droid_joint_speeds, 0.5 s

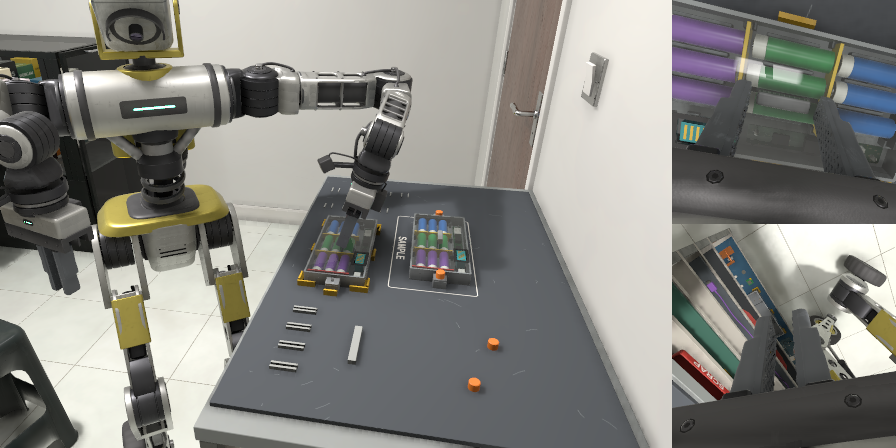R joints 118 45 -116 113 -74 78 -68, 400 -179 120, 0 0 -100, -77 -64 0, 15. L joints 81 82 -88 119 -76 85 -90, 317 304 55, -18 -26 -95, -82 57 0, 49. Torso joints 384. Base. Camera 1091 -77 516, -81 38 -45, 42 91 1

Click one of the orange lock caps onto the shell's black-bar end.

[0.00, 0.00, 0.00, 0.00, 0.00, 0.00, 0.00, 0.87, 0.12, 0.00, 0.14, -0.04, 0.14, 0.22, 0.03, 0.55, 0.000, 0.000, 0.000, 0.000]
